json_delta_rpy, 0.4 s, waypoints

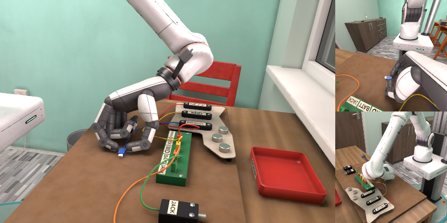R 485 -16 778, 2 -58 -81, -100 -6 2, 4, tips 25 48 155, 25 86 157, 9 62 100, -14 58 90, -31 56 80. Base. Camera 645 -515 1106, -12 91 -40, 99 15 6

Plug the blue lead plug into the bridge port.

{"arm": {"position": {"x": 0.4, "y": -1.3, "z": 0.5}, "thumb": {"thumb_x": -0.1, "thumb_y": 0.2, "thumb_z": 0.0}, "index": {"index_x": 0.3, "index_y": -0.6, "index_z": 0.2}, "middle": {"middle_x": 0.0, "middle_y": 0.2, "middle_z": 3.8}, "ring": {"ring_x": 0.0, "ring_y": -0.7, "ring_z": 3.9}, "little": {"little_x": 0.5, "little_y": -0.9, "little_z": 4.2}}, "base": {"forward": -0.1, "left": 0.0, "turn_left": 0.0}}
